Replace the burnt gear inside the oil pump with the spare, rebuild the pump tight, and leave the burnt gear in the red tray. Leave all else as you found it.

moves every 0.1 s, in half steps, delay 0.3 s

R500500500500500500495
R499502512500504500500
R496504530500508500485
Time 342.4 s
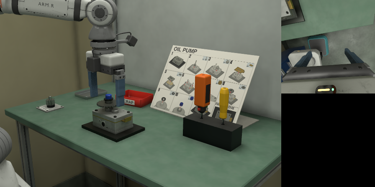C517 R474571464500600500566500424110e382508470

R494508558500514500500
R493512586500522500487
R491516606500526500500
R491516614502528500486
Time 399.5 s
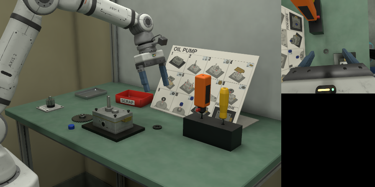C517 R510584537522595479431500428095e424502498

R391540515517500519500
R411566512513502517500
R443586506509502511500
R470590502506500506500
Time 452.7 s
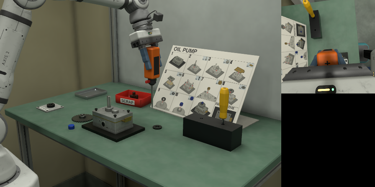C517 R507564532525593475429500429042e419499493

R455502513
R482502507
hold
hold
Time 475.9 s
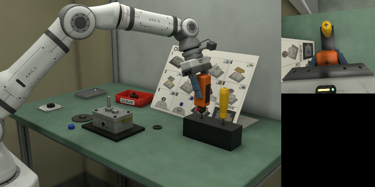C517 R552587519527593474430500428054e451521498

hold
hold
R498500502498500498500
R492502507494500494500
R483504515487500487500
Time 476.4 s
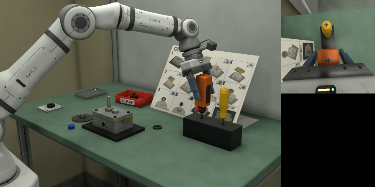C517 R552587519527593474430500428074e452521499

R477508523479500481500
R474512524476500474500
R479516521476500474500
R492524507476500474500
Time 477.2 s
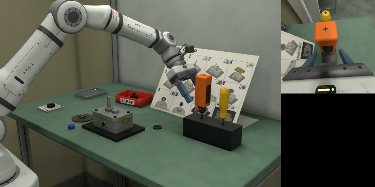C517 R548593523549573452430500428074e444518506

R521510511
R517502515
R509500511
hold
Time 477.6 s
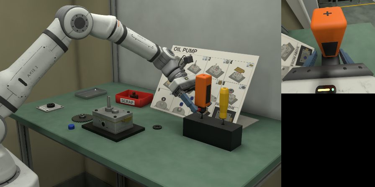C517 R552598522555564447430500428074e447522509

hold
R490496493
R481490489504500504500
R472476496511500511500
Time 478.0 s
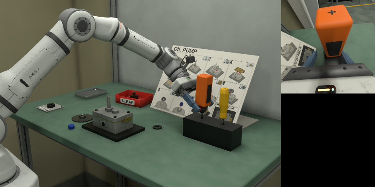C517 R554598524555564447430500428074e449524510

R469462512517500517500
R460448528523500523500
R449442539524498526497
R437450550524494526500
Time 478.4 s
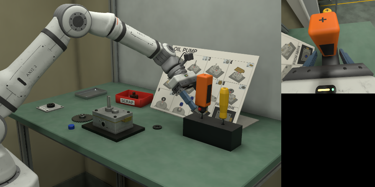C517 R550595523552570450430500428074e446521508

R426468561522490525500
R417498569519482523495
R413522569515476519489
R409536568513472517500
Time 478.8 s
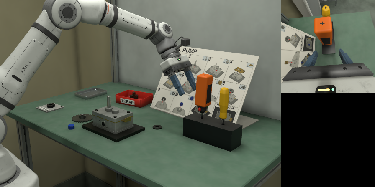C517 R539585532539585464432500426071e440514505

R407536568511470517495
R407536568511470519500
R407536568509470519494
R407536568509470521500
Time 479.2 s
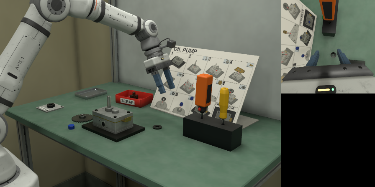C517 R521589546532592480446500416056e432508505

R407536568509470521494
R408536566507470520500
R406536566505470520495
R406536566505470520500
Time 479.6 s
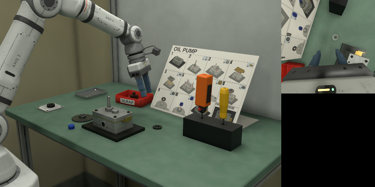C517 R502597560523597491466500406044e425506506

R408536564505472520496
R418544557503474518500
R431552548501478516500
R454550531501486512500
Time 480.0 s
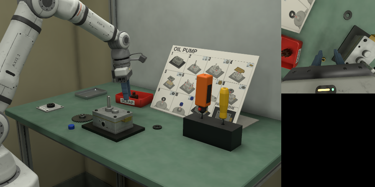C517 R480605576509600499489500401033e420507512

R475538516502492506500
R490520505
R496508502
hold
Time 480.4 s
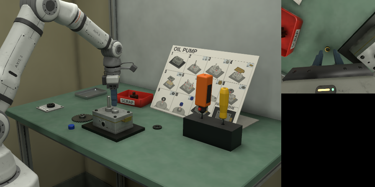C517 R470614583501600500500500400033e420509518

hold
R500516500
R500534500
R500542500
R500536500
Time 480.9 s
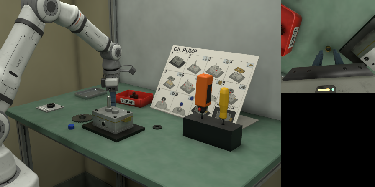C517 R469616583500600500501500400033e421510519

R500522500
hold
R500498500500500500500
R500498500500500500466
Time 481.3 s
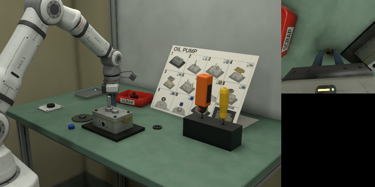C517 R469624583500600500501500400033e423513522

hold
hold
hold
hold
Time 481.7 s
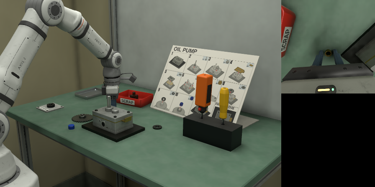C517 R469624583500600500501500400033e423513522

hold
hold
hold
hold
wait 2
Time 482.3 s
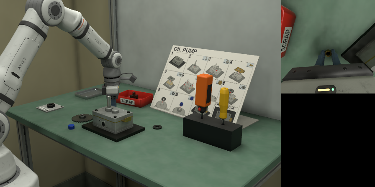C517 R469624583500600500501500400021e423513522

hold
R498484496
R499464492
R499442478
R500428464
R499416452
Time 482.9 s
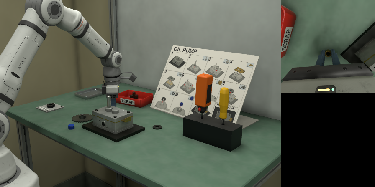C517 R469622583500600500501500400020e423513521

R497412446
R498416438
R498420430
R499432420
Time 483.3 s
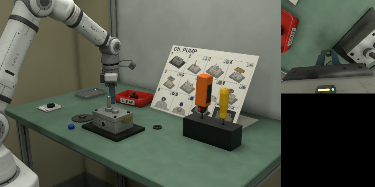C517 R469607575501600501501501400020e418506512

R499444414
R499466416
R499484422
R498500444
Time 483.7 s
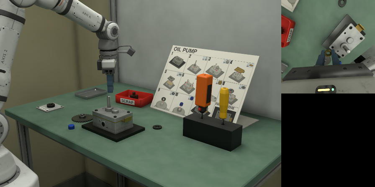C517 R469592560500600501501501400020e411498499

R498510468
R501510486
hold
hold
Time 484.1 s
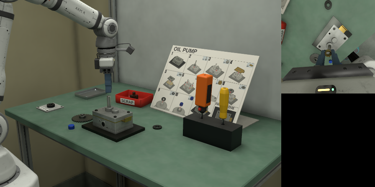C517 R468589546500600501501501400020e405494488

hold
R498508502
R498518502
R500526502
R500530500
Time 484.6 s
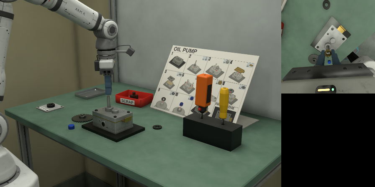C517 R468590545500600500501500400020e405494488

R500540500
R500548498
R500542500
R500526500
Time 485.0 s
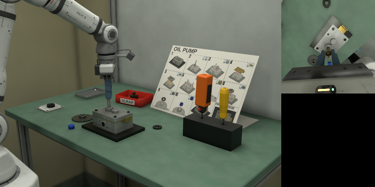C517 R468595545500600500501500400020e406494489

hold
R500504500
hold
hold
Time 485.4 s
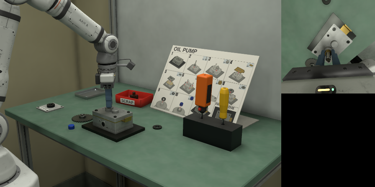C517 R468603545500600500501500400020e409495492

R500500500
hold
hold
hold
R500500500500500500514
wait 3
R500494500
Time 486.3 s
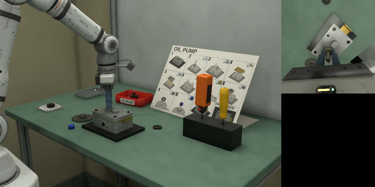C517 R468603545500600500501500400020e409495492

R500480500
R500460500
R500438500
R494432506
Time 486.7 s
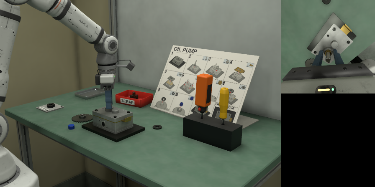C517 R468603545500600500501500400034e409495492

R477444519
R458470537500500500503
R441498552
R432526558500500502505
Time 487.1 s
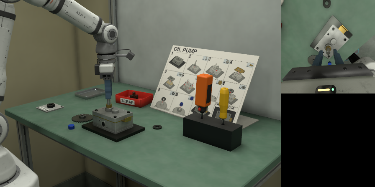C517 R468592546500600500501500400034e405494489

R434550556
R441566552
R443572550500500500500
R445574547
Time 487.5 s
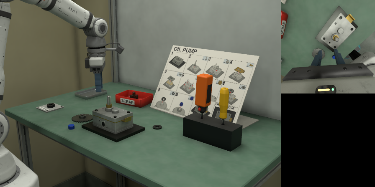C517 R457590555500600500501500400039e402493490

R449568543
R458558535502500500503
R470542526
R481526517
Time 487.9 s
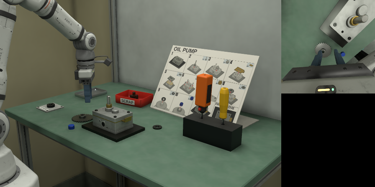C517 R445605566500600500501500400039e403496499

hold
hold
hold
hold
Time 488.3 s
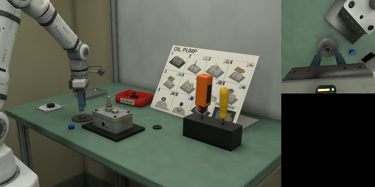C517 R438614572501600500501500400042e404499506

R500500500
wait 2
R500518500
R500536500
R500542500
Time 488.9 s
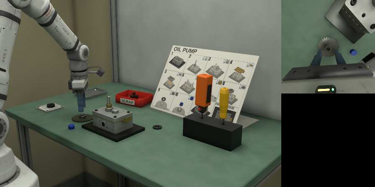C517 R438614572500600500501500400042e404499506

R500536500
R500522498
R500508500500500500500
hold
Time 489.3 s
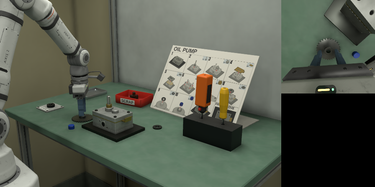C517 R438620572500600500501500400042e405500509

R500498500500500500460
R500498500500500500460
R500500500500500500460
R500500500500500500464
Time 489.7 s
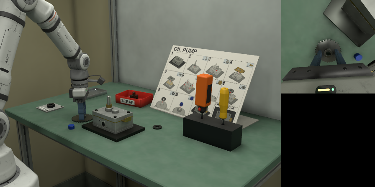C517 R438623572500600500501500400042e406501511

R500500500
hold
hold
hold
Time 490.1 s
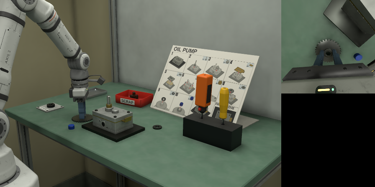C517 R438623572500600500501500400028e406501511

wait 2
R502484498
R506464494
R517438485
R530420474
R540410464
R545408459
R547408459
